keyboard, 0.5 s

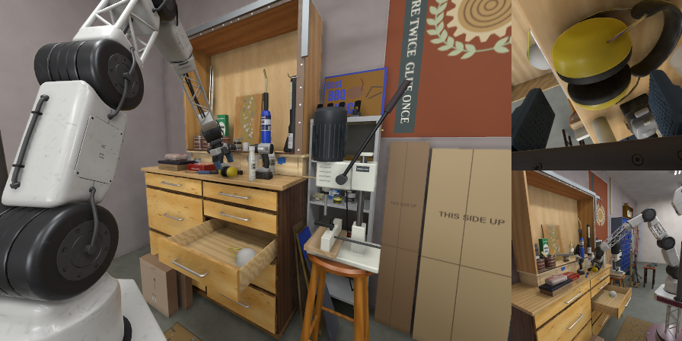R -177 132 1185, 34 93 14, 50 -31 81, 94. Camera 1103, 0 14 99, 100 0 0

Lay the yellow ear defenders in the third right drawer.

> d13 f37 w6
